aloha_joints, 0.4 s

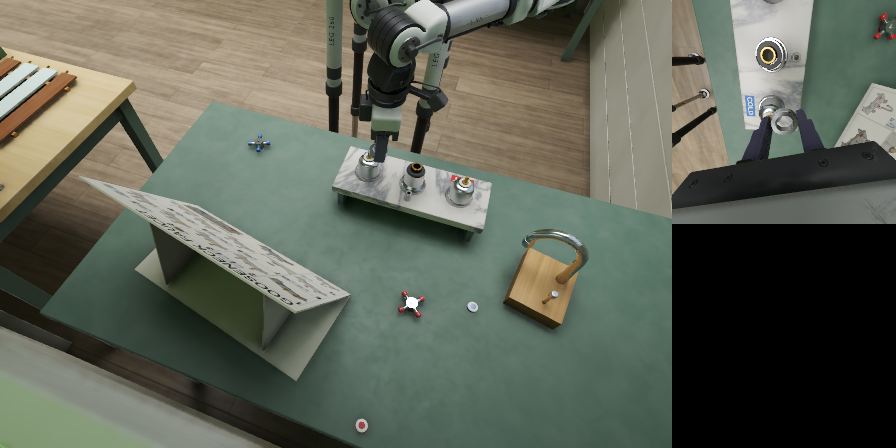R joints -84 109 78 123 68 89 -146, 607 121 184, 1 0 -100, 96 27 1, 35. Torso joints 591. Base. Camera 1125 220 719, -51 -19 -84, -34 94 0
[-1.465, 1.902, 1.354, 2.140, 1.183, 1.554, -2.557, 0.31, 0.591, 0.000, 0.000, 0.000]

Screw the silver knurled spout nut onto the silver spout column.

[-1.630, 1.876, 1.378, 2.116, 1.220, 1.561, -2.574, 0.23, 0.591, 0.000, 0.000, 0.000]
